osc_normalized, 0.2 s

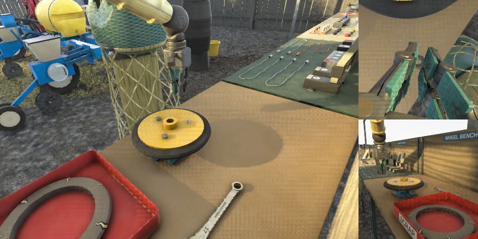R 550 1 132, 1 0 -100, -85 -53 0, 12. Base. Camera 1199 -282 462, -77 32 -55, 42 90 -7

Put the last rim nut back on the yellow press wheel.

[0.157, -0.048, 0.065, 0.004, 0.006, 0.434, 1.00, 0.000, 0.000, 0.000]
